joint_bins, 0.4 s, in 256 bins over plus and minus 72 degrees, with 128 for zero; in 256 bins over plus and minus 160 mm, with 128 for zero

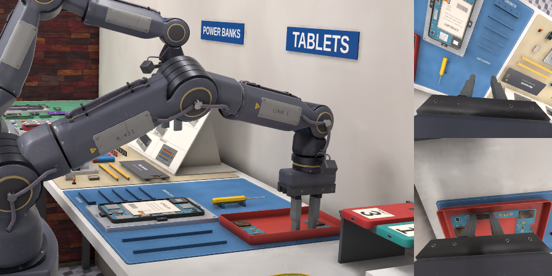R joints -2 64 4 42 -25 77 -80, 663 -185 871, 0 0 -100, -100 -1 0, 29. L joints -17 27 -11 79 -15 77 32, 511 201 1025, 1 0 -100, -35 94 0, 36. Torso joints 470. Base. Camera -86 -1355 1301, 40 90 -18, 92 -40 4

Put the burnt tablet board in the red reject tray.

128 128 128 129 128 127 128 93 128 128 128 128 128 128 128 83 128 128 128 128
